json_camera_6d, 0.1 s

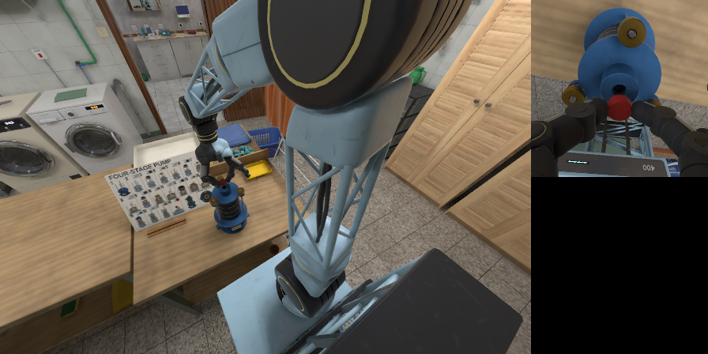R -167 12 689, 9 76 64, 81 -43 39, 20, tips 0 -23 175, 30 94 176, 0 21 178, -30 95 177. Base. Camera 1631, 0 -68 -73
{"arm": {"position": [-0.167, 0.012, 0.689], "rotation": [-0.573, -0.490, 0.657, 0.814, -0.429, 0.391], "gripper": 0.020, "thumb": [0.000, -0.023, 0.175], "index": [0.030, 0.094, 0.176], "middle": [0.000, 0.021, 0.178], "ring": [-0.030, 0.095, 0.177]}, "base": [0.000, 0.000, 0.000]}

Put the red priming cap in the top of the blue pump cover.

{"arm": {"position": [-0.168, 0.019, 0.698], "rotation": [-0.571, -0.483, 0.664, 0.814, -0.439, 0.380], "gripper": 0.005, "thumb": [0.000, -0.012, 0.172], "index": [0.030, 0.095, 0.176], "middle": [0.000, 0.004, 0.171], "ring": [-0.030, 0.095, 0.176]}, "base": [0.000, 0.000, 0.000]}
